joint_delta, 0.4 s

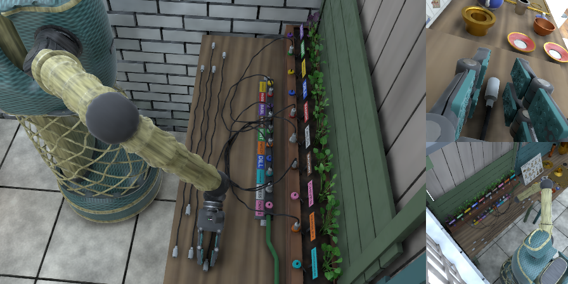R joints 129 43 0 108 61 82 156, 606 -716 40, -6 -91 -40, -100 6 0, 27. Torso joints 597. Base. Camera 649 -1117 1246, -3 57 -82, 100 6 0

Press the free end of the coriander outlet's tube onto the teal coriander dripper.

R489502503495496497505500 B500500500
